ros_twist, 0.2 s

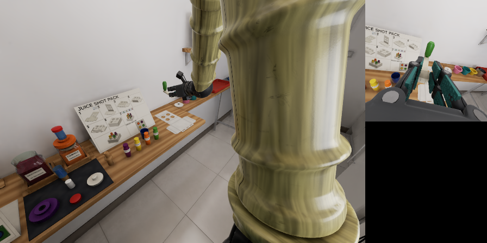R 693 -461 354, 93 -5 -38, -5 -100 0, 23. Base. Head -39 34. Camera 118 -56 636, 64 -52 -56, -63 -78 0

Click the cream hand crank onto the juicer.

twist: {linear: {x: -0.092, y: 0.070, z: 0.078}, angular: {x: 0.00, y: 0.00, z: 0.00}}
gripper: {position: 0.001}
cmd_vel: {linear: {x: 0.000, y: 0.000}, angular: {z: 0.00}}
head: {pan: 0.00, tilt: 0.00}
